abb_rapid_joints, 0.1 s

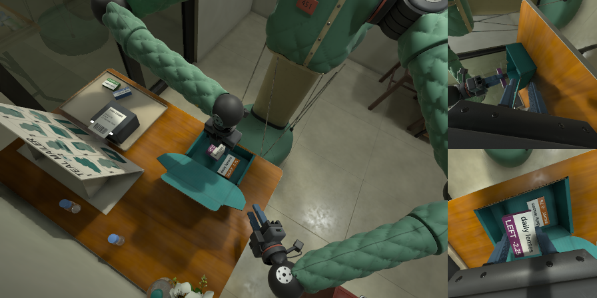R joints 74 38 -88 119 75 -89 86, 625 -59 877, 0 0 -100, 8 100 0, 50. L joints 76 41 -97 80 146 -85 -42, 752 149 860, -63 -64 -43, 57 0 -82, 26. Torso joints 677. Base. Camera 966 65 1565, -44 -14 -89, -51 85 12
T_ROB_R: MoveAbsJ [74.1,38.2,-87.8,119.5,75.0,-89.3,85.6], vmax, fine, tool0;
T_ROB_R: g_MoveTo 50.4;
T_ROB_L: MoveAbsJ [76.0,40.5,-97.1,79.6,146.3,-85.0,-41.8], vmax, fine, tool0;
T_ROB_L: g_MoveTo 26.1;
Set_torso [677.0];
Set_base [0.0,0.0,0.0];

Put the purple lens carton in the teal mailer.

T_ROB_R: MoveAbsJ [73.7,32.7,-88.9,116.6,73.9,-89.1,83.2], vmax, fine, tool0;
T_ROB_R: g_MoveTo 46.6;
